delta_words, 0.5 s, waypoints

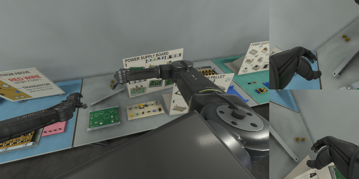R -108 530 433, 14 97 19, -60 -7 80, 33, tips 13 17 104, 20 62 106, 6 62 106, -8 34 55, -18 33 50. L -360 540 281, -9 97 24, 35 26 -90, 32, tips 12 -17 104, 20 -62 105, 5 -62 105, -8 -34 56, -18 -33 50. Base. Camera 1499, 0 83 56, 100 0 0

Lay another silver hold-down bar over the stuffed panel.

R left 4 down 118 away 30 tipaway 2 cw 6 tipright 10 open 1t500500500i500501500r500500500l500500500 L right 2 down 107 away 29 tipnear 13 ccw 10 tipright 7 open 1t500500500i500501500m500501500r500500500l499500500
